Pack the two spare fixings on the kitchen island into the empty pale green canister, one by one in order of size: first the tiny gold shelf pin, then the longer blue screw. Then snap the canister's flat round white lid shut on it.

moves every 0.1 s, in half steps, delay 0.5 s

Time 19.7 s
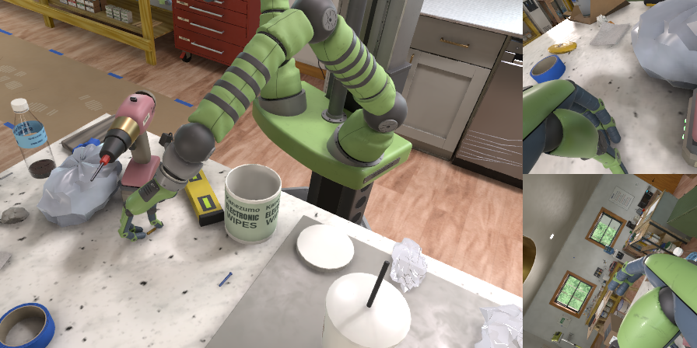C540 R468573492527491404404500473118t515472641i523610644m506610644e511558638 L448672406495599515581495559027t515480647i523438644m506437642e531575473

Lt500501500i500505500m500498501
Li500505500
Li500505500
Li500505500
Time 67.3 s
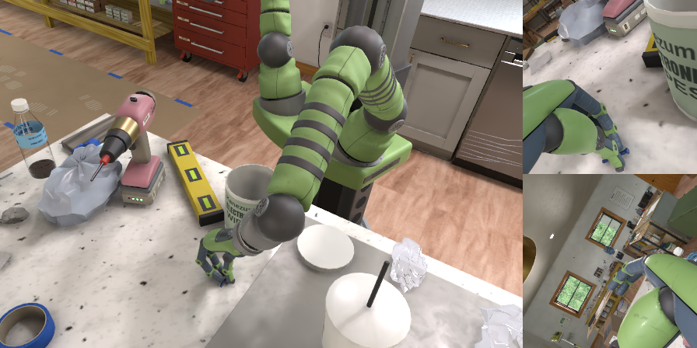C540 R469573492527491404404500473118t515472641i523610644m506610644e511558638 L492672376504600498593496462003t515467647i523450642m506448643e551579442

L500500503t501495500
hold
L500498503
hold
Li499502499m500502500
L502496501
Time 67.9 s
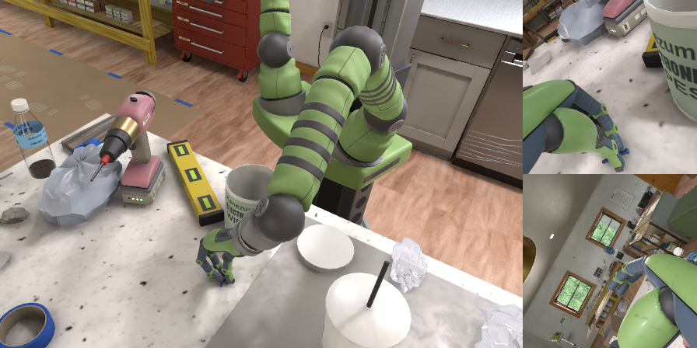C540 R469573492527491404404500473118t515472641i523610644m506610644e511558638 L492672376504600499593496462003t515467646i523450643m506449643e551579442

L502490501
L502484501
L502472501
L502464501t500496500i500502500m500503499
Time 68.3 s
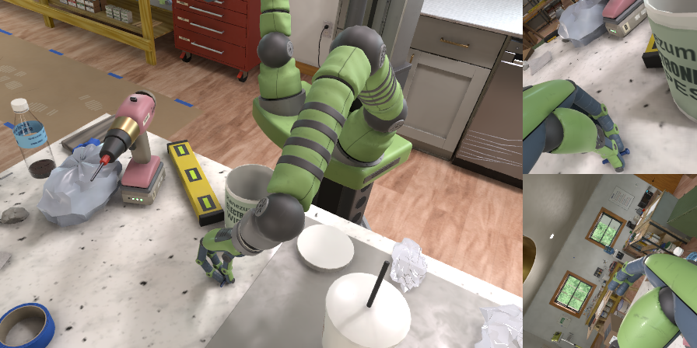C540 R469573492527491404404500473118t515472641i523610644m506610644e511558638 L492672376504600499593496462003t515467646i523450643m506449643e551579442

L502466501t500496499
Lt500495499i500503499
Lt500499499i501502501m500503501
Li501503501m500503501
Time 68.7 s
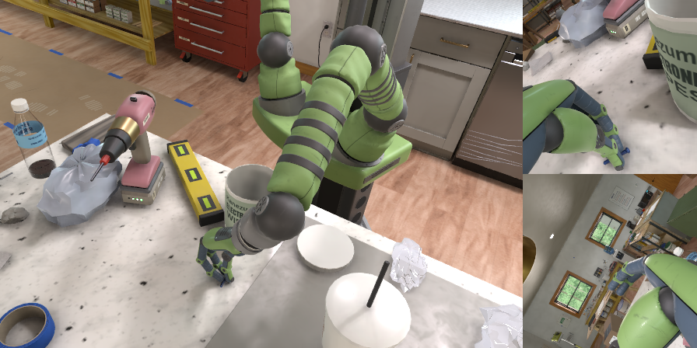C540 R469573492527491404404500473118t515472641i523610644m506610644e511558638 L492670376504600499593496462000t515465646i522451642m506450644e551579442

Li500504501
Lt500496500i499502499m500501499
Lt500495500m500501499
Li499502498
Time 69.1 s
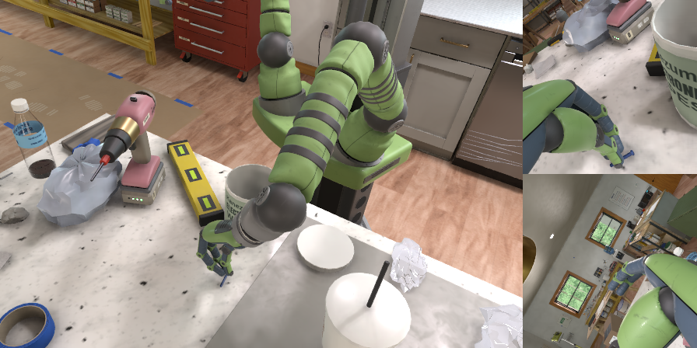C540 R469573492527491404404500473118t515472641i523610644m506610644e511558638 L492666376504600499593496462000t515463646i523452643m506452643e552577443

L502500501500500503500t500496500i500502499
L500506503501500506500t500502500i500498499m500497499
L500512503502500507500t500508501i500493500m500492500
L500520503t500511501i501492500m500491500
L500522503i500494500
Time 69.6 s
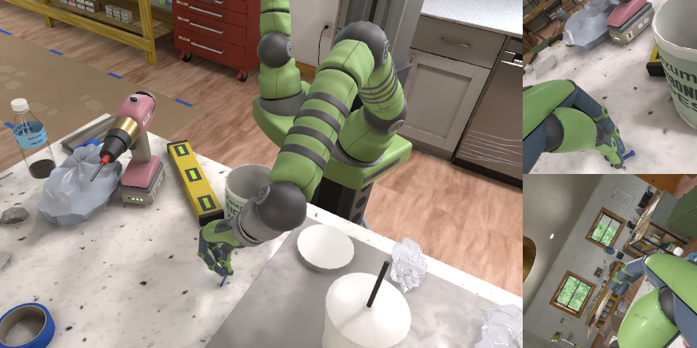C540 R469573492527491404404500473118t515472641i523610644m506610644e511558638 L492666376504600499593496462000t515463646i523453644m506454644e552577443

L500522503i500497500
L502518501
L502512501
L502506501
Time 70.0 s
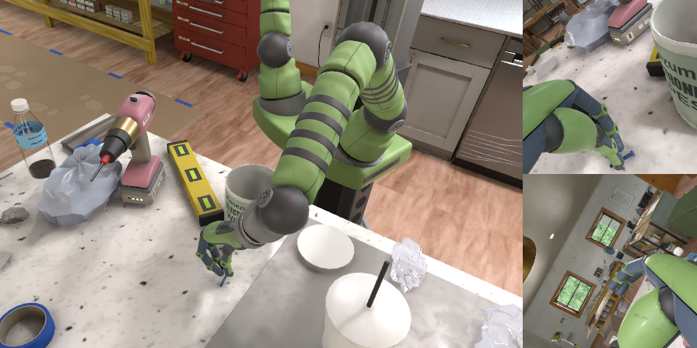C540 R469573492527491404404500473118t515472641i523610644m506610644e511558638 L492667376501600499593499462004t515467646i523448643m506448643e553577442

L502502501
hold
hold
hold
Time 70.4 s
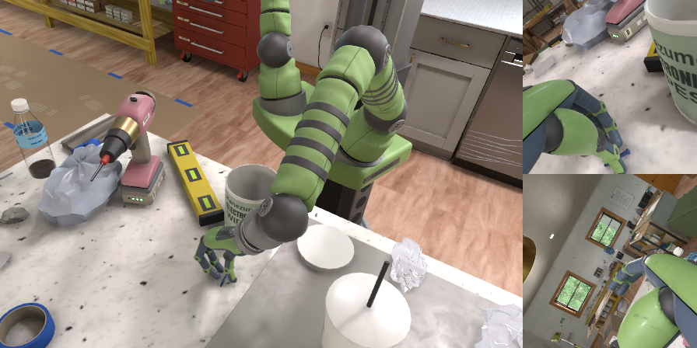C540 R469573492527491404404500473118t515472641i523610644m506610644e511558638 L492671376500600500593500462015t515474647i523444643m506444644e553579441

Lt500498499i500502500m500502500
Lt500496499i500505500m500505500
Lt500495499m500505500
Lt500495500i500505500m500505500
Lt500495499i500505500m500505500
Lt500499500i500505500m500505500
Lt500497500i499501499m500500499
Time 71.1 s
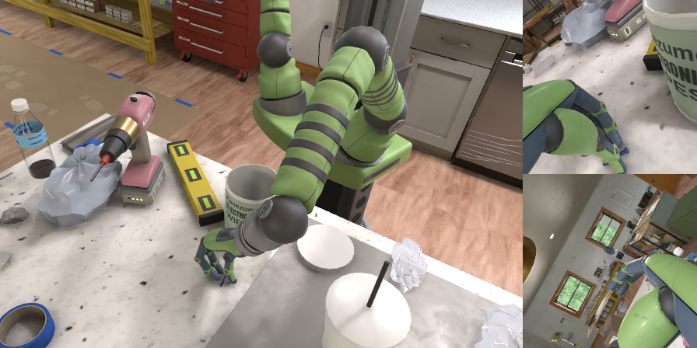C540 R469573492527491404404500473118t515472641i523610644m506610644e511558638 L492672376500600500593500462013t515473646i523445644m506445644e552579441

Lt500498500
hold
hold
hold
